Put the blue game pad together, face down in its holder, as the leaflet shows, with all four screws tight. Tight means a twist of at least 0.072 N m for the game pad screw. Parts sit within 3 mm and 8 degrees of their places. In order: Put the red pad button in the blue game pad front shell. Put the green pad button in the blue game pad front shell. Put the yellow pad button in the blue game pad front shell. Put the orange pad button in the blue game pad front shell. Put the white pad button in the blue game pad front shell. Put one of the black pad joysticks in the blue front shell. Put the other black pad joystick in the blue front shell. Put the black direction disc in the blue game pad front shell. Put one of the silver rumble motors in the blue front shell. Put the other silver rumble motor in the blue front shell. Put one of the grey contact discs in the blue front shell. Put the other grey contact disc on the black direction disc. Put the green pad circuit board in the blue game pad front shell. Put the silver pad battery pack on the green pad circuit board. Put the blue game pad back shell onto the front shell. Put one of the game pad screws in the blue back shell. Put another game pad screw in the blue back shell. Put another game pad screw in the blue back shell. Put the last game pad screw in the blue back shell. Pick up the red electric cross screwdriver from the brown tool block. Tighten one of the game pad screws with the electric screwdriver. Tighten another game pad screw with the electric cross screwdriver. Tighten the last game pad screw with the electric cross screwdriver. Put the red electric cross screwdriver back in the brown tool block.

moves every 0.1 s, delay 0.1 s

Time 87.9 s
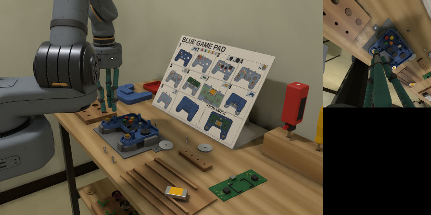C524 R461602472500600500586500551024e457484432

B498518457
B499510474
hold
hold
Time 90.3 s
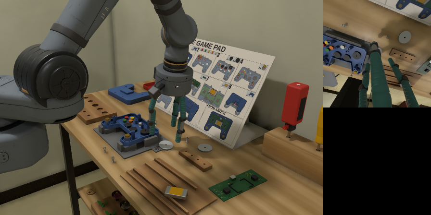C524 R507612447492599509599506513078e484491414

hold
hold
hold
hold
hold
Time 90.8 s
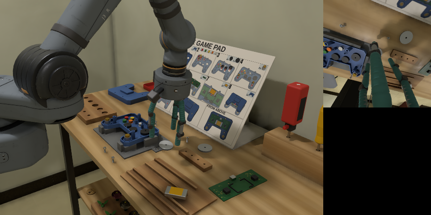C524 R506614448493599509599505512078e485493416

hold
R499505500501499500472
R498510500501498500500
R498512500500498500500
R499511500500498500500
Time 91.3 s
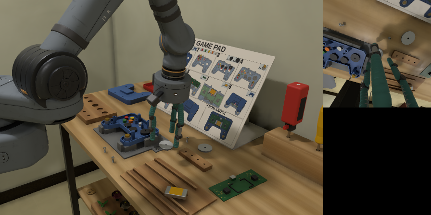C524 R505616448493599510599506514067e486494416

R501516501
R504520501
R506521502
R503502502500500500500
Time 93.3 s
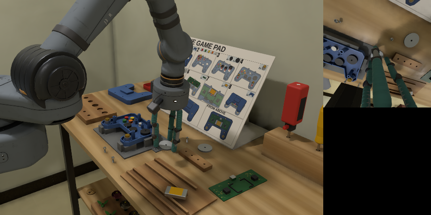C524 R505621447494599509598504519050e487497418

R501505502
R503505502501499499500
hold
hold
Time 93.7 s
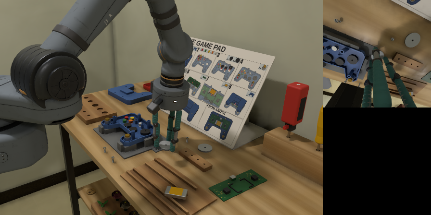C524 R505621447494599510598504519041e488497418

hold
hold
R502492501500500499500
R500479502500501499500
R493466506498506499500
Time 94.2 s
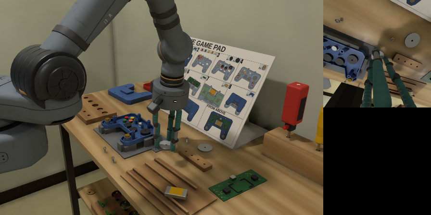C524 R506620447495599510598504519041e487496418

R486461512497512499500
R477469523496515498500
R470480531496515498500
R465490535495515499500
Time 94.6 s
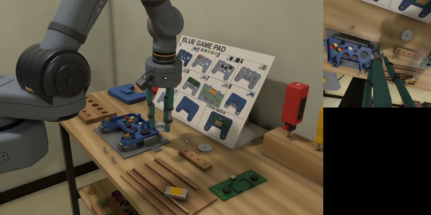C524 R500606453498600508600502505041e477487417

R464496536496515499500
R465500537496515499500
R465503536496515499500
R467506533497514500500
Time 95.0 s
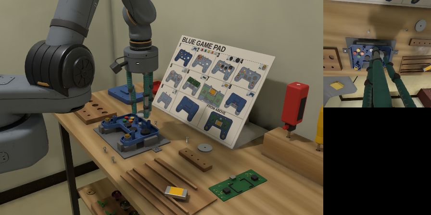C524 R485603468501600501598499482041e467485430

R472509528498512500500
R484512517499508500500
R495514506500504500500
R500510500
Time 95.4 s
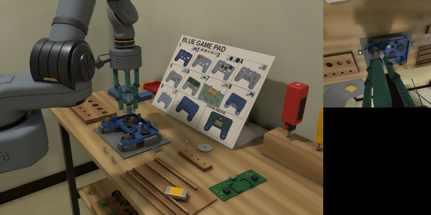C524 R474607480502600496594497466041e462489443

hold
hold
hold
hold
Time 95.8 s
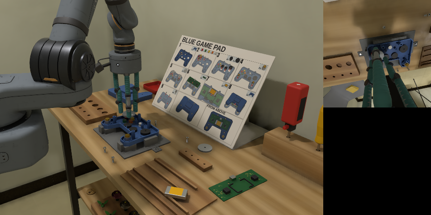C524 R474609480502600497594497465041e462490445

hold
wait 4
R499505500499500500500
R499509500
R499508500
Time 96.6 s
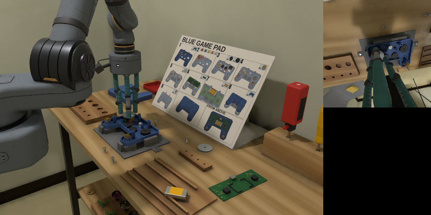C524 R474611480502600496594497465041e463491446

R500505500
R500504500
R500503500
R500502500
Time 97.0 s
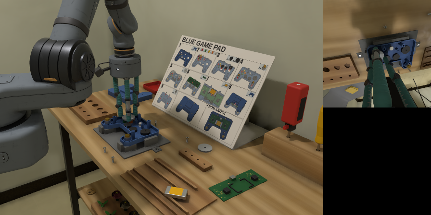C524 R474613480502600496594497465041e463492447

hold
hold
R500500500499500500510
R500500500499500500506
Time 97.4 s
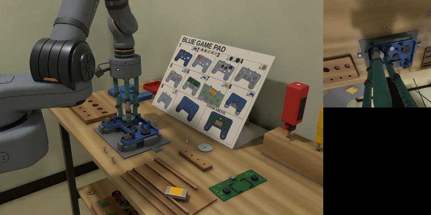C524 R474613480502600496594497465041e463492447

R500500500500500500500
R500500500
hold
hold
R500489500
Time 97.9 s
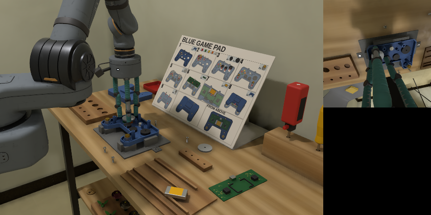C524 R474613480501600496593497465047e463492447

R503479498500500500532
R516478490
R532485482
R542492476501500501500
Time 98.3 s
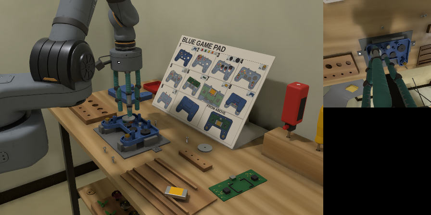C524 R476606478502600496594497465052e463489442

R545496474
R545498474
R545500475
R545500475
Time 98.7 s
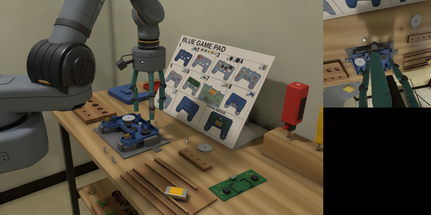C524 R495604468500600497594499465079e473488433

R545500474501500499500
R545500474
R545501474501500500500
R545505475
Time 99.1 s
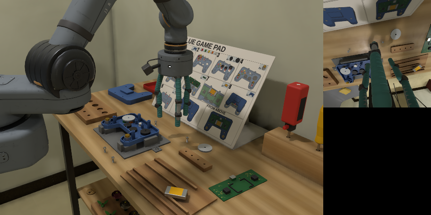C524 R514604456500600498594499465079e483490425

R543510476
R535518480
R525524486501500499500
R513524493
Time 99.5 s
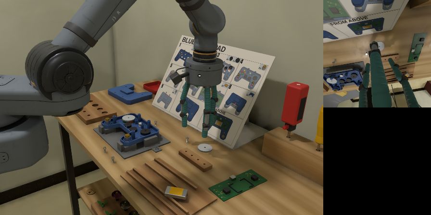C524 R531608446499600499594500465079e494497421

R504519498
R500510501
hold
R500500500
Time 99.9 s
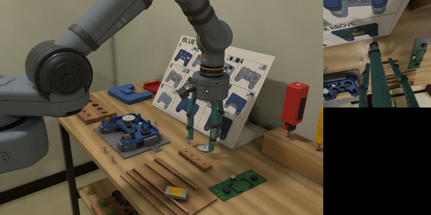C524 R535616444500600499594500465079e499501421

hold
hold
hold
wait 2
R500504502500500500475
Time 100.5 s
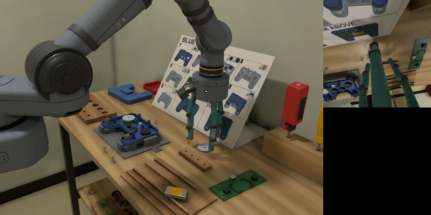C524 R535616444500600500594500465079e498501421

R499507503
R499509503
R499509503
R500509502
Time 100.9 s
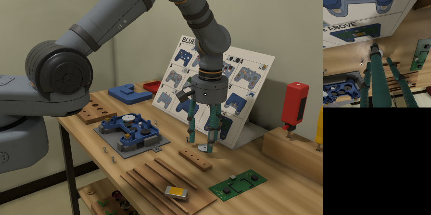C524 R534620445500600499594500465058e500503422

R500508501
R501506500501501500500
R500503499500501500480
R500501499
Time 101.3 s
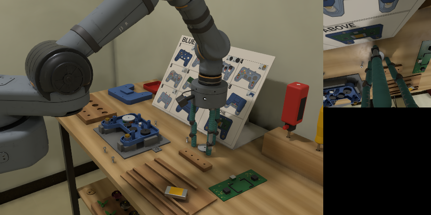C524 R534622445500600500593500464054e501505423

R500500500500499500500
R500500500
hold
hold
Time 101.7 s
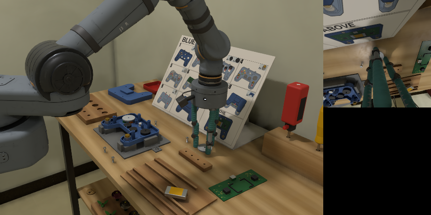C524 R534622446500600500594500465041e501505423

hold
hold
R500488500
R498475501
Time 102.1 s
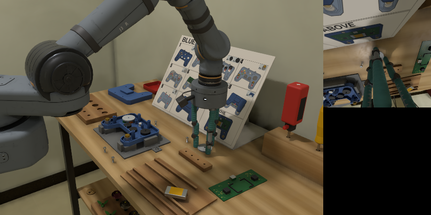C524 R534621446500600500594500465041e500504422

R490464502
R481461504
R468468509
R457479512
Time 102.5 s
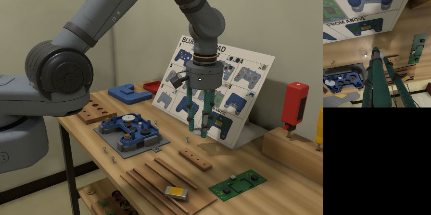C524 R529607447501600500594499465041e493496420

R451490514e471484501
R449496514
R448500513
R449503514
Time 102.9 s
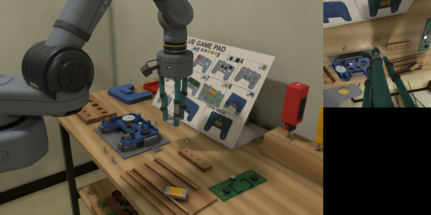C524 R509603453501600500594499465041e481488421

R453505513
R460508511
R475512507
R490515503
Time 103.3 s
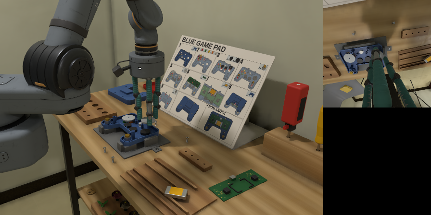C524 R490605458501600499594499465041e471485425

R499511500
hold
hold
hold
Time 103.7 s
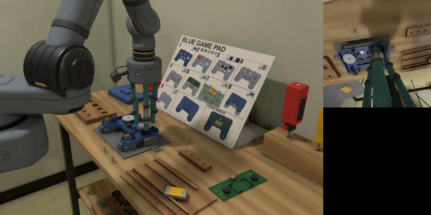C524 R489609458500600500594500465041e472487428

hold
R500500500499500500500
hold
hold
hold
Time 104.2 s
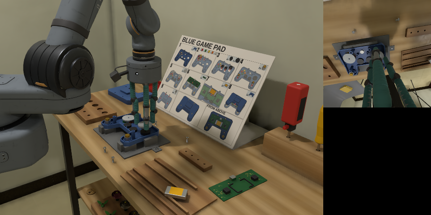C524 R489609458500600499594500465041e472487428

R500505500
R500510500499500501500
R500510500
R500506500500500501500
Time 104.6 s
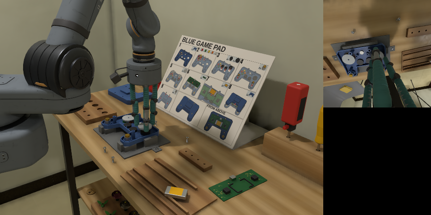C524 R489611458500600498594500465041e473488430

R500503499
R500503500
hold
hold
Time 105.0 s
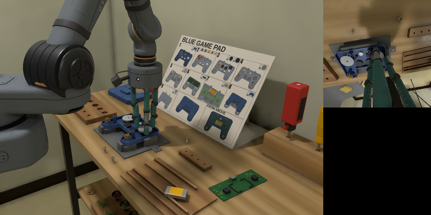C524 R489613458499600498594501465041e474489431

hold
R500501500500500500510
R500501500500500500507
hold
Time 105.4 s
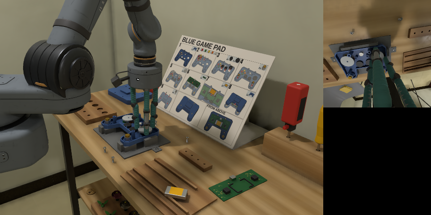C524 R489613458499600498594500465044e474489431

hold
hold
hold
R500489499
R502479497500500500508
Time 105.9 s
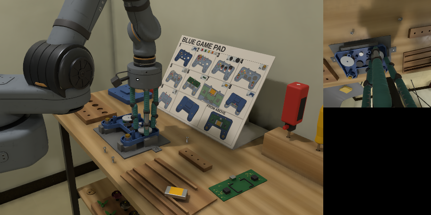C524 R489613458499600499594500465048e474489431

R516478486500497500500
R531484472500494500500
R540491465500493500500
R542496462500493500500
